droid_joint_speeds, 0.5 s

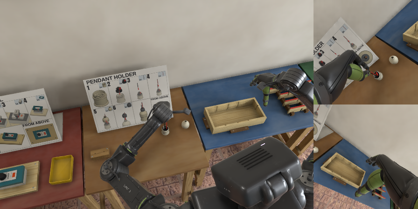R joints 72 59 -38 114 -113 100 -139, 473 -298 289, 0 0 -100, 100 0 0, 96, tips 15 -12 123, 21 106 124, 4 106 125, -13 107 122, -28 104 102. L joints 63 32 -56 103 43 -85 47, 549 103 140, 1 -3 -100, -98 18 -2, 0, tips 15 -38 124, 17 -53 126, 7 -44 69, -10 -41 61, -22 -40 56. Torso joints 391. Base. Camera -99 252 1137, 59 -10 -80, -22 -97 -4

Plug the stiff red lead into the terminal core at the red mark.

[0.00, 0.00, 0.00, 0.00, 0.00, 0.00, 0.00, 0.00, 0.000, 0.000, 0.000, 0.000, 0.000, 0.000, 0.000, 0.000, 0.000, 0.000, 0.000, 0.000, 0.000, 0.000, 0.000, -0.01, 0.01, 0.00, 0.00, 0.00, 0.01, -0.01, 1.00, 0.000, 0.000, 0.000, 0.000, 0.000, 0.000, 0.000, 0.000, 0.000, 0.000, 0.000, 0.000, 0.000, 0.000, 0.000, 0.000, 0.000, 0.000, 0.000]
